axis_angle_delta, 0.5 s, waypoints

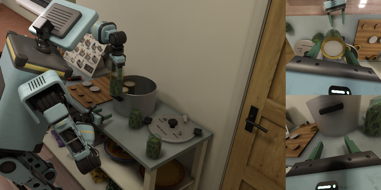R 418 31 52, 88 43 -20, 43 -90 -2, 70. L 475 15 301, 0 0 -100, 0 100 0, 73. Base. Camera -151 -1441 1082, 42 76 -49, 89 -44 7

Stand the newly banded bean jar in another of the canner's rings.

right position: -3.5 3.0 1.0; rotation: -0.01 -0.01 1.00 2.8; gripper: 8.6
left position: 8.5 1.8 0.6; rotation: 0.00 0.00 1.00 42.7; gripper: 6.3
base: 0.0 0.0 0.0
